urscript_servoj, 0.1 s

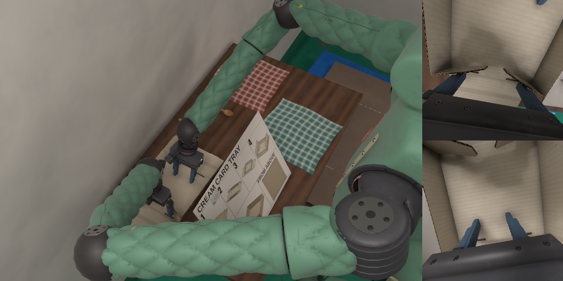R joints 71 29 -116 91 75 -43 -22, 694 -45 17, 0 26 -97, 100 0 0, 56. L joints 76 29 -120 91 74 -54 -22, 712 108 30, -1 0 -100, -100 5 1, 110. Torso joints 935. Base. Camera 136 738 1534, 29 -51 -81, -87 -49 -1
servoj([1.2355, 0.5123, -2.0183, 1.5917, 1.3109, -0.7425, -0.3822]) # right
rq_move(125) # right
servoj([1.3217, 0.4991, -2.0985, 1.5865, 1.2867, -0.9417, -0.3817]) # left
rq_move(0) # left
set_torso([0.935])
set_base([0.000, 0.000, 0.0000])

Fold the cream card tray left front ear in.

servoj([1.2269, 0.5084, -2.0198, 1.5819, 1.3103, -0.7352, -0.3860]) # right
rq_move(126) # right
servoj([1.3203, 0.4820, -2.0946, 1.5838, 1.2830, -0.9456, -0.3648]) # left
set_base([0.000, 0.000, -0.0001])
